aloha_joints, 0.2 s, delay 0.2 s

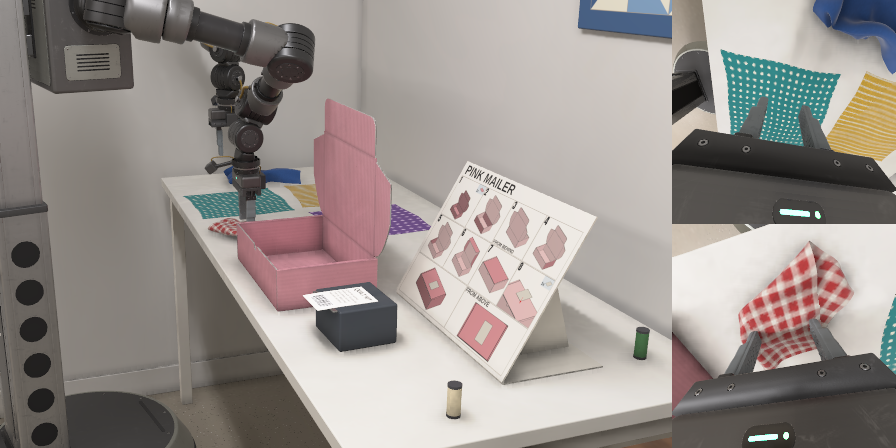R joints 76 20 -125 104 -53 -22 4, 399 -168 819, 0 2 -100, 22 98 2, 68. L joints 87 22 -116 91 -63 -4 56, 523 191 913, 1 0 -100, 97 -22 0, 44. Torso joints 855. Base. Camera -465 -1983 1412, 50 81 -29, 85 -52 1
[1.512, 0.387, -2.020, 1.595, -1.100, -0.071, 0.980, 0.40, 1.334, 0.348, -2.180, 1.821, -0.924, -0.376, 0.066, 0.62, 0.855, 0.000, 0.000, 0.000]

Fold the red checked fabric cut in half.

[1.512, 0.387, -2.020, 1.594, -1.100, -0.070, 0.979, 0.41, 1.290, 0.323, -2.186, 1.758, -0.905, -0.385, 0.037, 0.62, 0.855, 0.000, 0.000, 0.000]
